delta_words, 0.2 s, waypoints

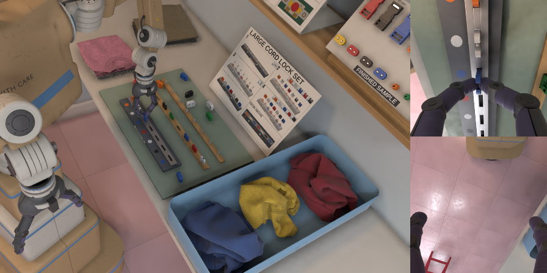R -211 803 413, 0 100 0, 63 0 77, 126, tips 0 -74 146, 0 74 147. L -65 1096 1030, 4 99 -15, 86 4 51, 0, tips 0 8 146, 0 -8 146. Base. Camera 1153, 11 75 65, 99 -14 0

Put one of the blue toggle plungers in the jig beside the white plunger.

R right 0 tipaway 0 L down 2 away 1 tipaway 2 tipleft 1t500492497i500511495 B500500500
